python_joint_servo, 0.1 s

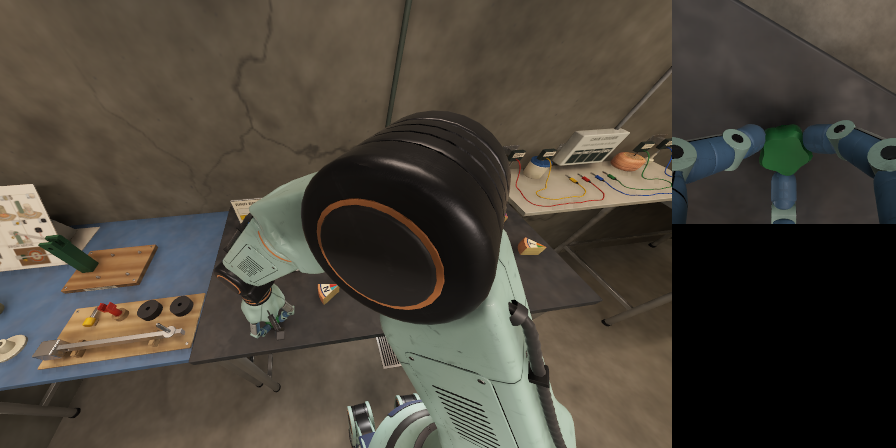R joints -47 24 113 -9 37 -34, 290 332 26, 0 1 -100, 3 100 1, 30, tips 0 -23 146, 20 12 145, -21 12 146. Torso joints 279. Base. Camera 51 198 629, 67 -10 -73, -15 -99 0
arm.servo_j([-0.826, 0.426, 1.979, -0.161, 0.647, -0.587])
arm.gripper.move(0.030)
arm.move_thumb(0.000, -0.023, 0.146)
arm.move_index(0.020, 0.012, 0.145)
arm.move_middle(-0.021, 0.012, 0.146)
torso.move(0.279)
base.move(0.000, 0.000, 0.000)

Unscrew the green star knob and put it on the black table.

arm.servo_j([-0.825, 0.429, 1.978, -0.160, 0.647, -0.591])
arm.gripper.move(0.034)
arm.move_thumb(0.000, -0.026, 0.146)
arm.move_index(0.023, 0.014, 0.145)
arm.move_middle(-0.024, 0.014, 0.146)
